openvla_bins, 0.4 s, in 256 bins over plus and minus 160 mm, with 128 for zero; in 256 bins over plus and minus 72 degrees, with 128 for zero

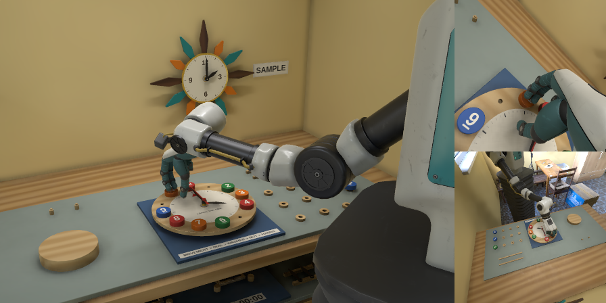R -123 91 1186, 0 93 37, -61 -29 74, 38, tips 15 20 124, 24 73 126, 6 73 125, -10 40 66, -21 40 59. Base. Camera 590, 0 -93 -37

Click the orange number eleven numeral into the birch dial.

129 140 132 128 128 128 102 128 128 128 128 128 128 128 128 128 128 128 128 128 128 128 128 128 128
